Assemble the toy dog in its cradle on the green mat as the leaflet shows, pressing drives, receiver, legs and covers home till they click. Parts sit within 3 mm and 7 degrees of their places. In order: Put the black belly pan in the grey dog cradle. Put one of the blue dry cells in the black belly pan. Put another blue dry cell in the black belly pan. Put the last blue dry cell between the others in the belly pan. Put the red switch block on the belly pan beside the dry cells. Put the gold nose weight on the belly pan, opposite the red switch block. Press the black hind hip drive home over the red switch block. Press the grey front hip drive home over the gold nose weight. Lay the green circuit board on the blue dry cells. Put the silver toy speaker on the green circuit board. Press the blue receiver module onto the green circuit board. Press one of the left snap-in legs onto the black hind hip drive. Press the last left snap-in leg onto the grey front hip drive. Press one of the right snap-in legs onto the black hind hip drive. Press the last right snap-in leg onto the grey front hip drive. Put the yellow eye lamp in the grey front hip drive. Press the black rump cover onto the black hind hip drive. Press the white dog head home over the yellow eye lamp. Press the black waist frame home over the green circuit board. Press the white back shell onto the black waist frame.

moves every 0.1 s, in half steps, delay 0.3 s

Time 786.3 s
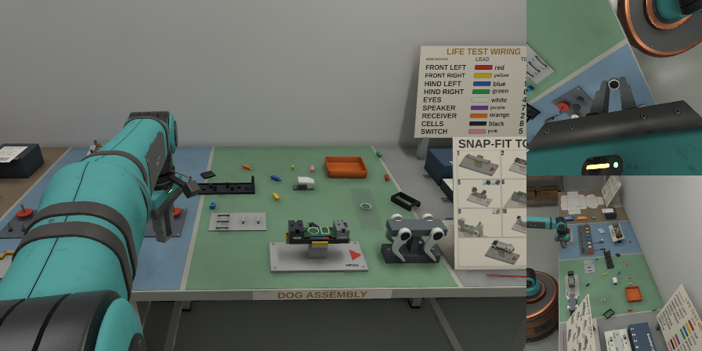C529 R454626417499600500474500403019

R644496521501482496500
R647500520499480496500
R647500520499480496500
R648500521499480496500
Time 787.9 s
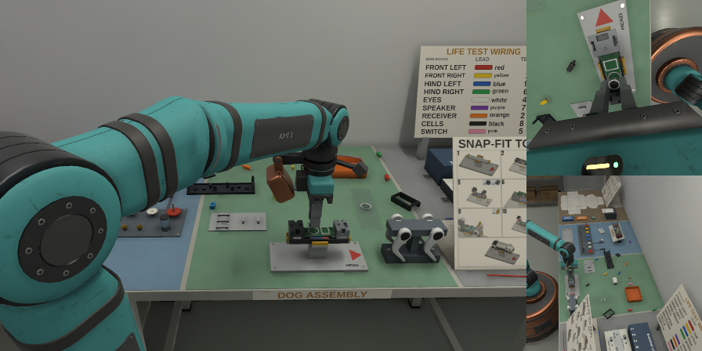C529 R529628429500600500504500400019

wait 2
R498504498
R498510498
R498518498
R498520498
R500516498
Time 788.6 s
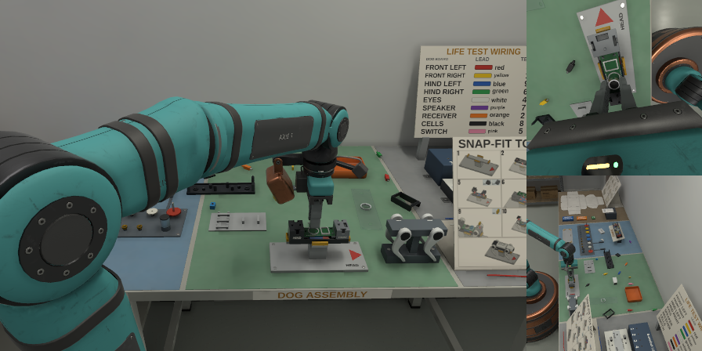C529 R529629429500600500504500400019

R500510498
R498506498
R498504498
R498502498
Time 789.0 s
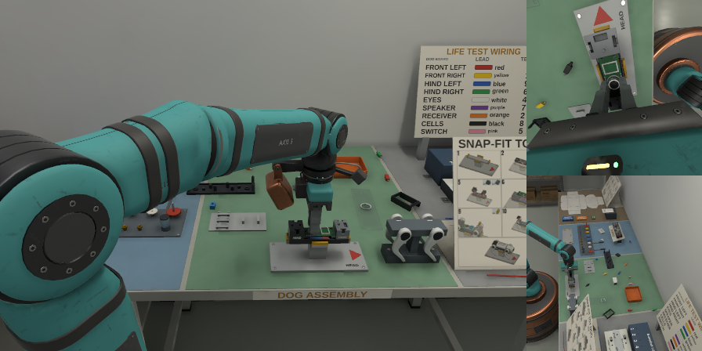C529 R529632429500600500504500400019

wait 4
R500500498498500500510
R500500498498500500509
hold
hold
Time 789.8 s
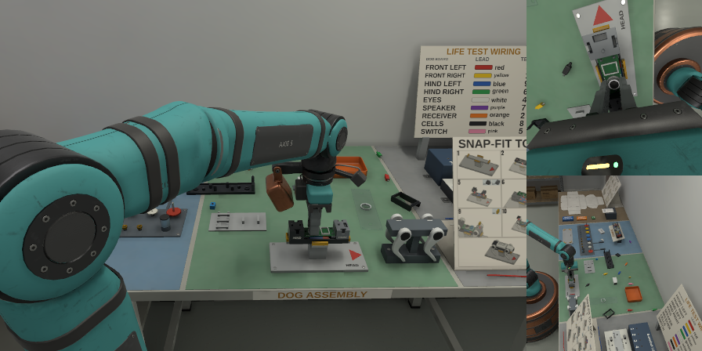C529 R529633429500600500504500400019

hold
hold
R498484500502500500506
R496470502
R484448509
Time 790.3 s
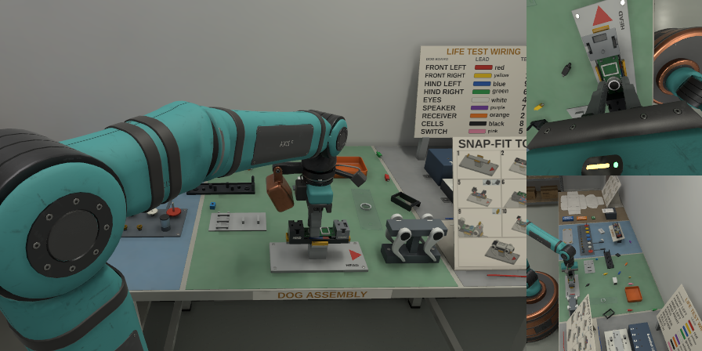C529 R529633429500600499504499400028

R467438523500502500500
R436450550
R407474575500504500500
R387492591500504500500
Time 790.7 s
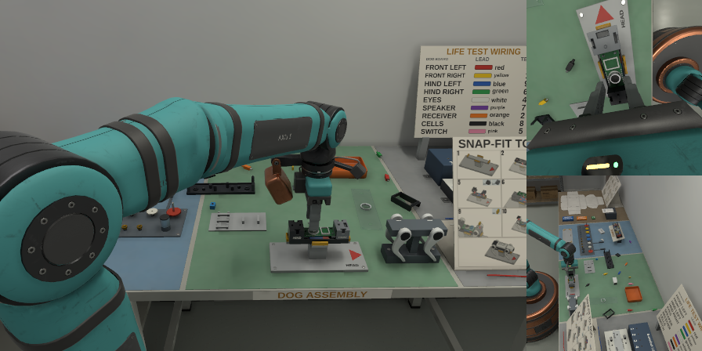C529 R526626431500600500503500400034

R382498593500506500500
R381498594
R380500593502506502500
R380500594502506502500
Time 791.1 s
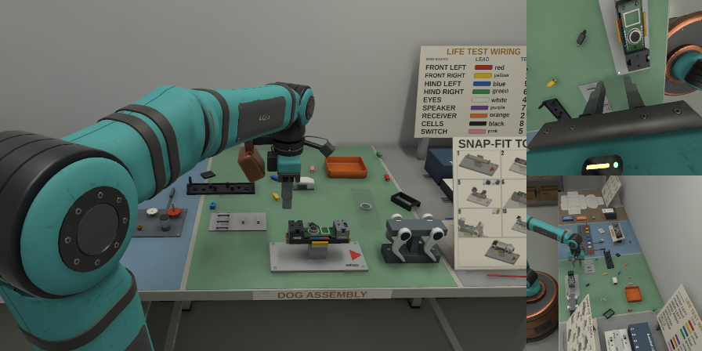C529 R509622446501600499500499400034

R381504595502506502500
R382516595502504502500
R387534590502504502500
R401558578
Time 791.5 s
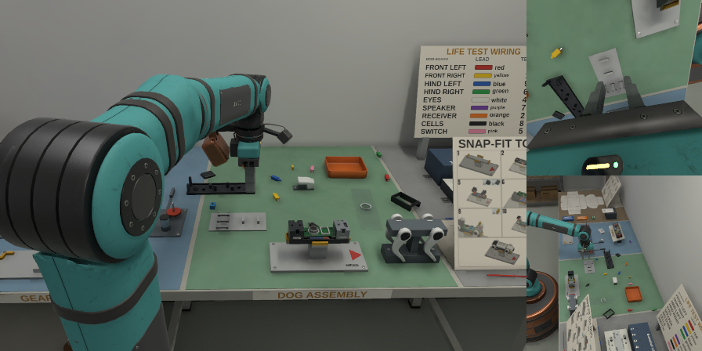C529 R487623463501600499497499400034

R419576564
R444582543
R465578526
R485562511
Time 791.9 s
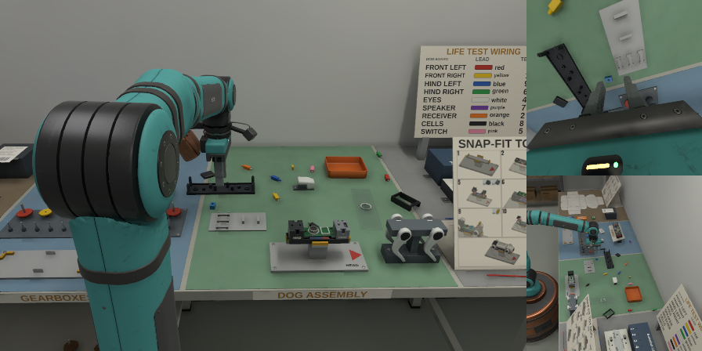C529 R469632478501600500495500400034

R494542502
R500522498
hold
R502500498500502500500
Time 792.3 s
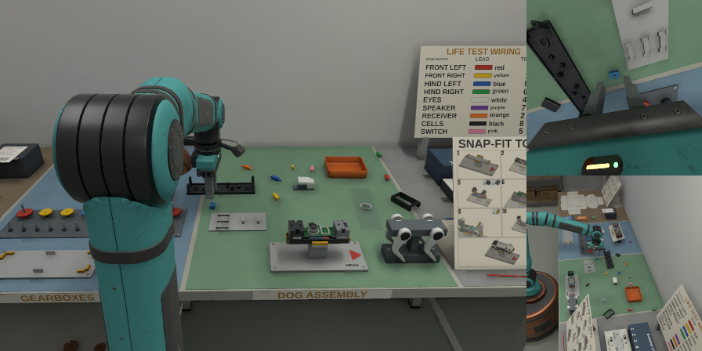C529 R465644481500600500495500400034

hold
hold
hold
hold
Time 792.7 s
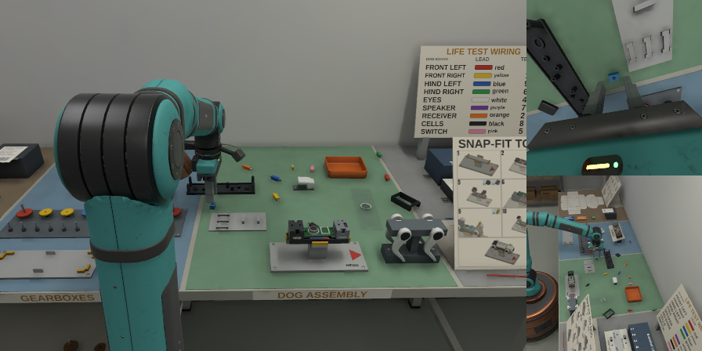C529 R465645481500600500494500400034

hold
hold
R502498498
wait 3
R502504498
R502514498
R502526500
R500532500
R500528498
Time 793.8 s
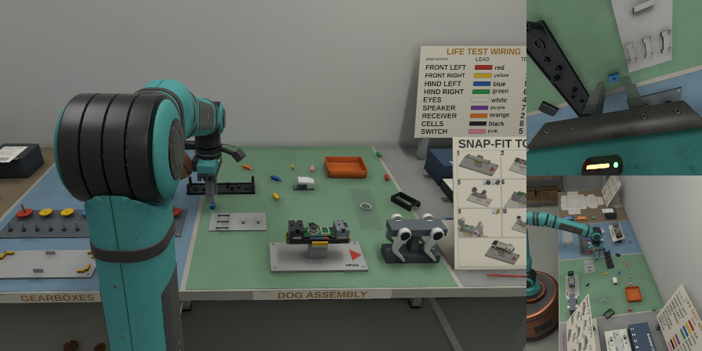C529 R465646481500600500494500400034

R500520498
R502510498
hold
hold
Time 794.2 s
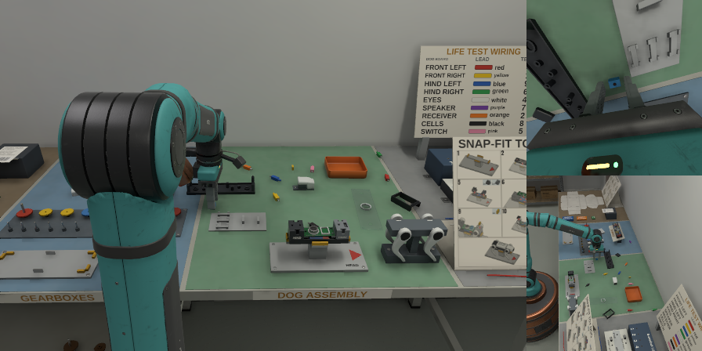C529 R465651481500600500494500400034

R500496498
hold
hold
hold
R500498498500500500482
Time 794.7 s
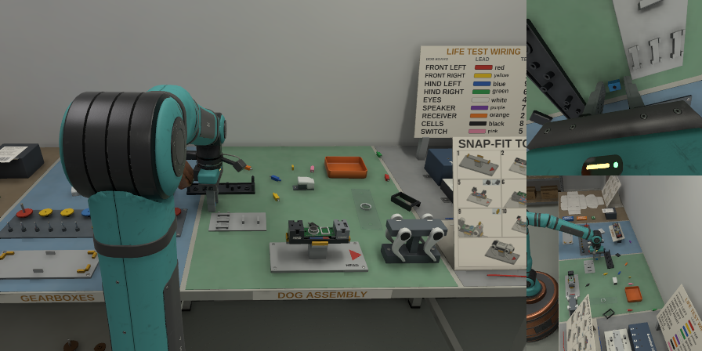C529 R465652481500600500494500400034

hold
hold
hold
hold
R500498498500500500496
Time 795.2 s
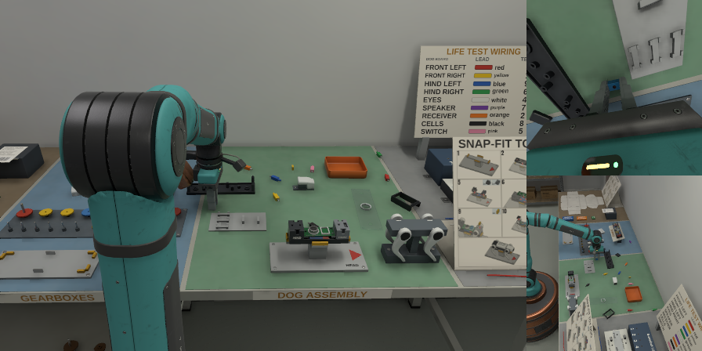C529 R465652481500600500494500400020

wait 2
R502482498
R502464498
R508432494
R515408487
R540390470
R565386450
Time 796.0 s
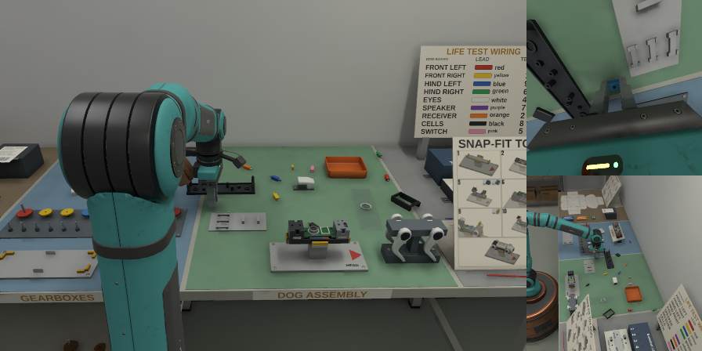C529 R466647481500600500494500400020

R592402431500498500500
R607424418500496500500
R619454411
R626476406500496498500
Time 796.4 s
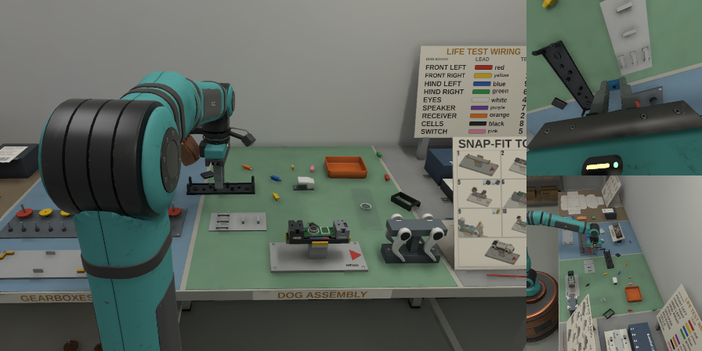C529 R476628474500600500494500400020

R628490405498494498500
R629496403498492498500
R630500403498494498500
R629500403500494496500
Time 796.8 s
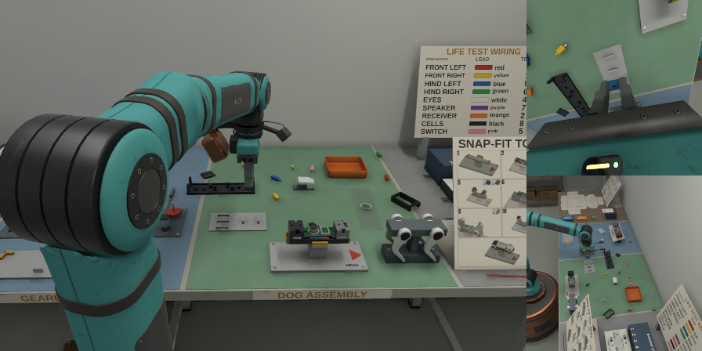C529 R497621457499600501497501400020

R624500406
R617500413498496498500
R597512426498496498500
R577526442
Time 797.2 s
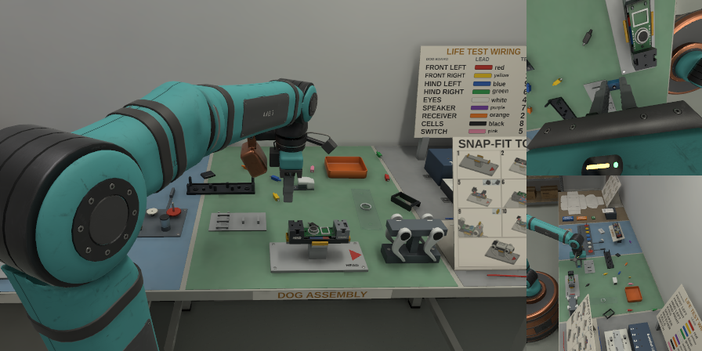C529 R520621441499600501502501400020

R545532465
R521532483
R504522494
R500510498
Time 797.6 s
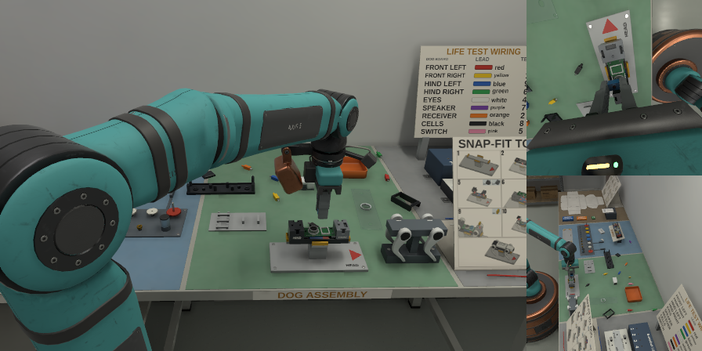C529 R535625430500600500503500400020

hold
hold
hold
hold
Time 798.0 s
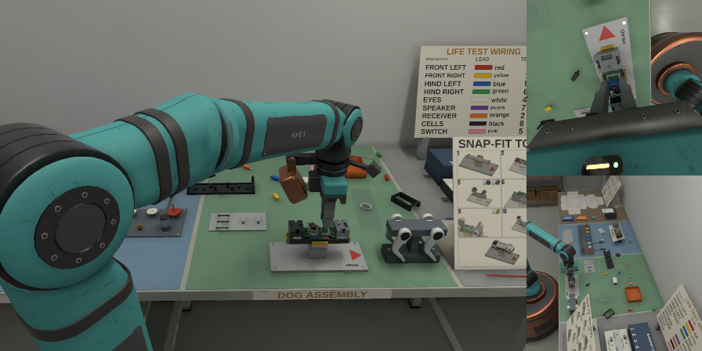C529 R536628429500600500503500400020

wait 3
R498498500
R496498500
hold
R498498498
hold
hold
R500504498500498500490
R500510498
R500518498
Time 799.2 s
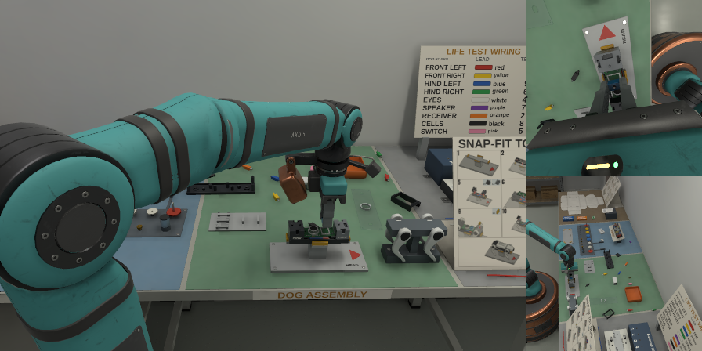C529 R536628429500600500503500400020

R498520498
R498518500
R498514500
R498512498
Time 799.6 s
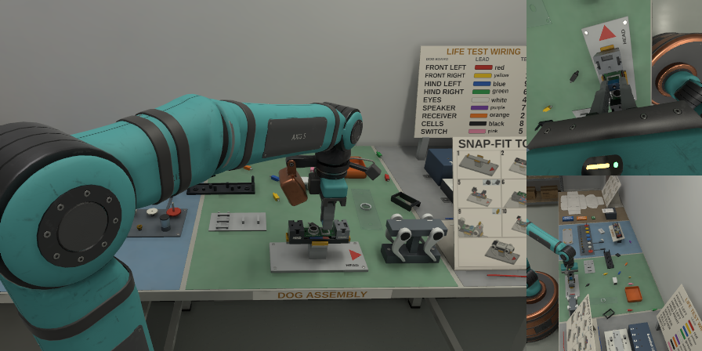C529 R536630429500600500504500400019

R500510498
R500514498
R500518498
hold
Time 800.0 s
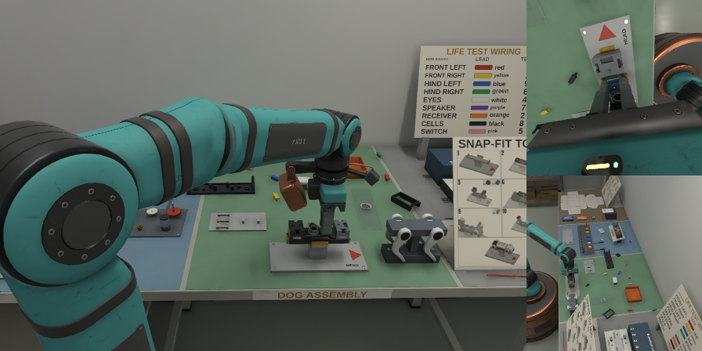C529 R536633429500600500504500400019

hold
R498508498
R498500498
R498498498
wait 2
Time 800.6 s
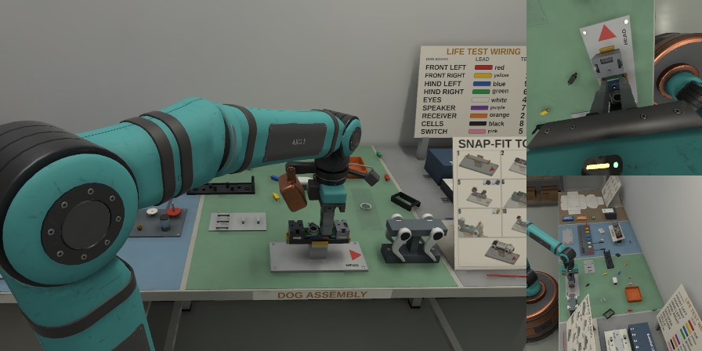C529 R536633429500600500504500400019

R498498498500500500510
R498498498500500500509
hold
hold
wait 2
